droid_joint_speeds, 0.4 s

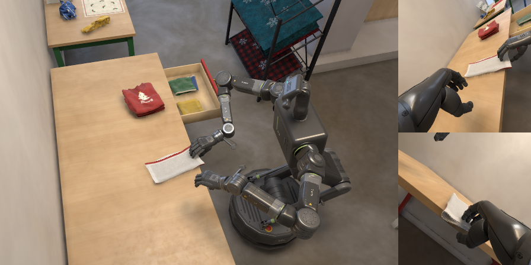R joints 83 44 -107 124 -17 -65 100, 523 -74 781, 57 19 -80, 76 25 60, 35, tips 15 23 124, 21 72 125, 4 73 126, -12 70 122, -27 72 109. L joints 118 64 -103 112 93 -40 7, 535 189 932, 18 -17 -97, -71 66 -25, 40, tips 15 -20 124, 21 -74 125, 4 -74 125, -13 -75 122, -28 -77 109. Torso joints 174. Base. Camera 807 995 2383, -16 -60 -78, -98 19 6

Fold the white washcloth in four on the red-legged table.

[-0.18, 0.01, -0.07, -0.04, -0.61, -0.11, 0.24, 0.76, 0.000, 0.006, 0.001, 0.000, -0.010, 0.000, 0.000, -0.017, 0.001, 0.000, -0.006, 0.000, 0.000, -0.009, 0.000, 0.00, 0.00, 0.00, 0.00, 0.00, 0.00, 0.00, 0.58, 0.000, 0.000, 0.000, 0.000, 0.000, 0.000, 0.000, 0.000, 0.000, 0.000, 0.000, 0.000, 0.000, 0.000, 0.000, -0.001, 0.000, 0.000, 0.000]
